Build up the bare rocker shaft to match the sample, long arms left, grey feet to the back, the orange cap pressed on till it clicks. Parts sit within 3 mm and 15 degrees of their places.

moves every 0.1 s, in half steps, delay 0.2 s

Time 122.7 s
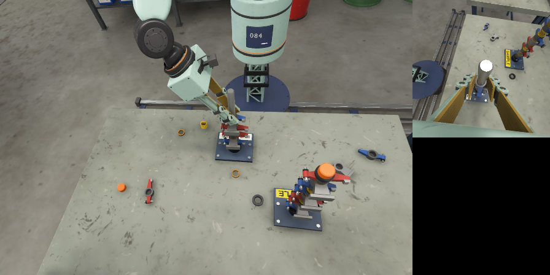C557 R500649367550586493485500401034e488476428

hold
hold
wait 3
R490488502
R474474505
R451462509
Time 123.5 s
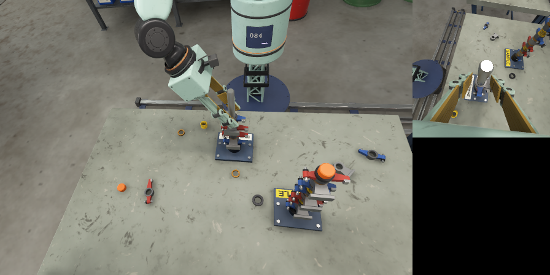C557 R499648367549587493485500401058e489476429

R432466511502498499500
R413486517502490499500
R403512524502480499500
R413548530502468499500
R431574537502456499500
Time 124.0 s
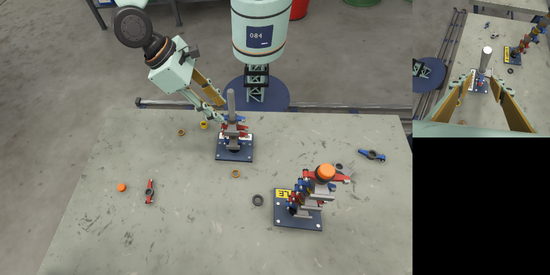C557 R481643371550587496492500400058e479476434

R454594545503450501500
R471600548501446502500
R485602550500444504500
R491602554500444504500
R497602556501444506500
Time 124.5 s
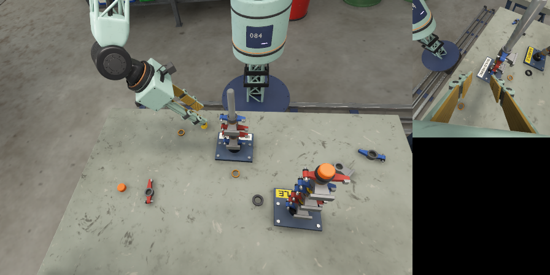C557 R469662380549586515530499405058e467496422

R499598555502444504500
R501586550502450504500
R501570541500458504500
R502550530500470504500
R502534519500478504500
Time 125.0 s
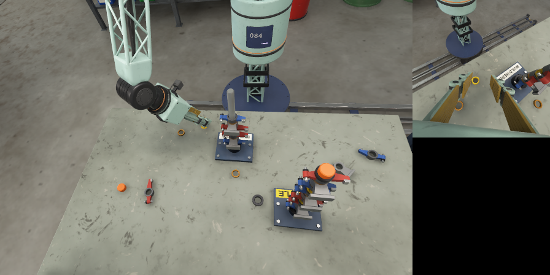C557 R468688395536586536572498431058e467511411

R500518511
hold
hold
hold
R500516500
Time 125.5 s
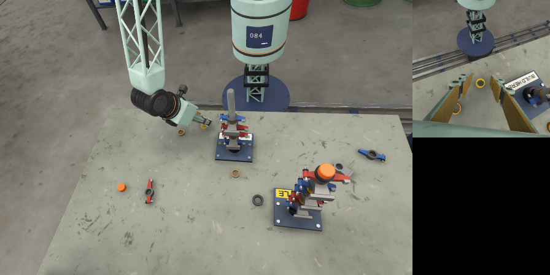C557 R468693398531587539578499438058e468513408

R500530500
R500536500
R500528500
R500520500
R500514500
